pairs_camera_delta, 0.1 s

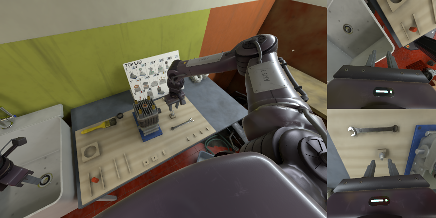R 64 -7 782, 0 61 79, -88 38 -29, 36. L -492 265 461, -1 65 76, 97 19 -15, 30. Base. Head -28 52. Camera 1500, 0 -61 -79

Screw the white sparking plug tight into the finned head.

R: position x=+0 y=+2 z=+2 rotation rx=+0.0 ry=+0.1 rz=+0.5 | L: position x=+0 y=+0 z=+0 | base forward=+0 left=+0 turn_left=+0.0
